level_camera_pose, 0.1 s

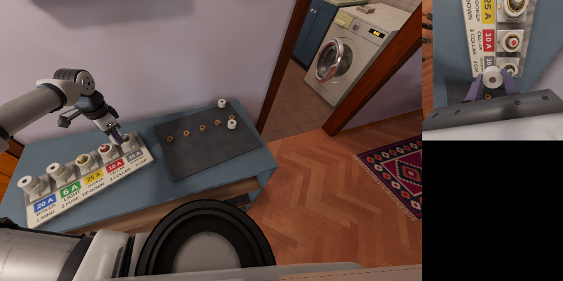R -342 478 370, 0 100 -1, -76 1 65, 39. Base. Camera 1423, 0 80 60, 100 0 0
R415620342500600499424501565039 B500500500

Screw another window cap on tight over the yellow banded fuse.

R401620338500600499410501544030
